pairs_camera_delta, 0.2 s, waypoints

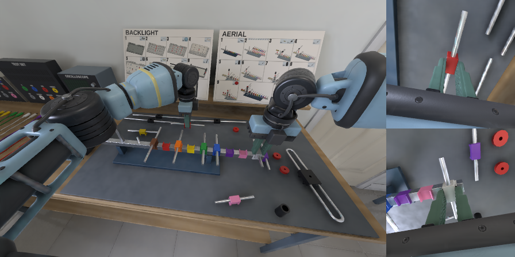R 211 70 413, -1 74 67, 99 8 -8, 17. L -24 -26 578, 1 75 67, 11 -66 74, 17. Base. Camera 432, 0 -75 -67

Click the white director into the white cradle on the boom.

R: position x=+0 y=+0 z=+0 grip=+12 | L: position x=+0 y=+0 z=+0 grip=-17 | base forward=+0 left=+0 turn_left=+0.0
